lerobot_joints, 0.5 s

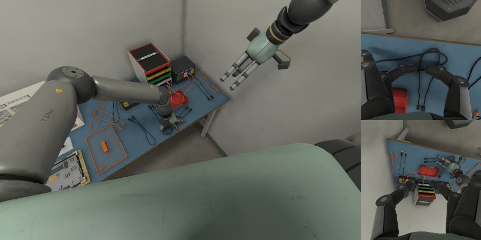R joints 142 70 -123 123 -75 18 14, 480 -314 411, 25 21 -94, -65 76 0, 34, tips 0 -26 145, 23 102 130, 0 25 147, -23 102 129. L joints 82 3 -124 81 -52 -4 105, 477 -15 20, 2 -5 -100, -42 91 -5, 12, tips 0 16 129, 23 -100 132, 0 -14 131, -23 -99 132. Torso joints 888. Base. Camera 119 -15 756, 47 -9 -88, -19 -98 0
{"right_j1.pos": 141.7, "right_j2.pos": 69.9, "right_j3.pos": -123.3, "right_j4.pos": 123.1, "right_j5.pos": -75.0, "right_j6.pos": 18.2, "right_j7.pos": 13.7, "right_grip.pos": 27, "right_thumb_x.pos": 0.0, "right_thumb_y.pos": -26.5, "right_thumb_z.pos": 145.2, "right_index_x.pos": 23.0, "right_index_y.pos": 101.9, "right_index_z.pos": 129.9, "right_middle_x.pos": 0.0, "right_middle_y.pos": 25.1, "right_middle_z.pos": 147.1, "right_ring_x.pos": -23.0, "right_ring_y.pos": 102.5, "right_ring_z.pos": 129.4, "left_j1.pos": 81.6, "left_j2.pos": 2.6, "left_j3.pos": -123.9, "left_j4.pos": 81.3, "left_j5.pos": -51.8, "left_j6.pos": -4.2, "left_j7.pos": 104.8, "left_grip.pos": 10, "left_thumb_x.pos": 0.0, "left_thumb_y.pos": 16.2, "left_thumb_z.pos": 129.1, "left_index_x.pos": 23.0, "left_index_y.pos": -99.7, "left_index_z.pos": 131.8, "left_middle_x.pos": 0.0, "left_middle_y.pos": -13.7, "left_middle_z.pos": 130.7, "left_ring_x.pos": -23.0, "left_ring_y.pos": -99.0, "left_ring_z.pos": 132.4, "t1.pos": 888.0, "forward.pos": 0.0, "left.pos": 0.0, "turn_left.pos": 0.0}

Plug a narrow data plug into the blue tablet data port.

{"right_j1.pos": 141.7, "right_j2.pos": 69.9, "right_j3.pos": -123.3, "right_j4.pos": 123.1, "right_j5.pos": -75.0, "right_j6.pos": 18.2, "right_j7.pos": 13.7, "right_grip.pos": 27, "right_thumb_x.pos": 0.0, "right_thumb_y.pos": -26.6, "right_thumb_z.pos": 145.1, "right_index_x.pos": 23.0, "right_index_y.pos": 103.0, "right_index_z.pos": 129.2, "right_middle_x.pos": 0.0, "right_middle_y.pos": 25.2, "right_middle_z.pos": 147.0, "right_ring_x.pos": -23.0, "right_ring_y.pos": 102.4, "right_ring_z.pos": 129.5, "left_j1.pos": 79.9, "left_j2.pos": 2.7, "left_j3.pos": -123.6, "left_j4.pos": 80.0, "left_j5.pos": -51.2, "left_j6.pos": -5.4, "left_j7.pos": 106.6, "left_grip.pos": 10, "left_thumb_x.pos": 0.0, "left_thumb_y.pos": 16.3, "left_thumb_z.pos": 129.3, "left_index_x.pos": 23.0, "left_index_y.pos": -103.5, "left_index_z.pos": 128.0, "left_middle_x.pos": 0.0, "left_middle_y.pos": -13.8, "left_middle_z.pos": 130.7, "left_ring_x.pos": -23.0, "left_ring_y.pos": -103.1, "left_ring_z.pos": 128.3, "t1.pos": 888.0, "forward.pos": -0.2, "left.pos": 0.0, "turn_left.pos": 0.0}
